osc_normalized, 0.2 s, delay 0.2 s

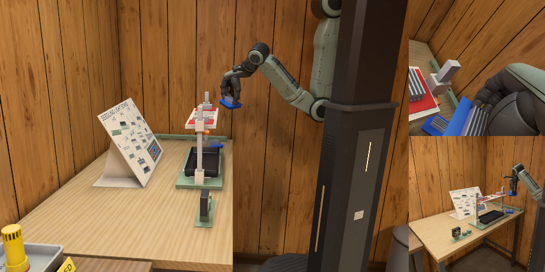R 345 270 277, 22 -3 -97, 97 11 22, 51, tips 19 20 148, 28 91 150, 5 91 149, -16 86 146. Base. Camera -894 966 489, 88 -40 -27, -41 -91 1

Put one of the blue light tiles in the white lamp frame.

[-0.129, 0.188, 0.111, -0.074, 0.005, 0.174, 0.36, 0.000, 0.000, 0.000, 0.000, 0.000, 0.000, 0.000, 0.000, 0.000, 0.000, 0.000, 0.000, 0.000, 0.000, 0.000]
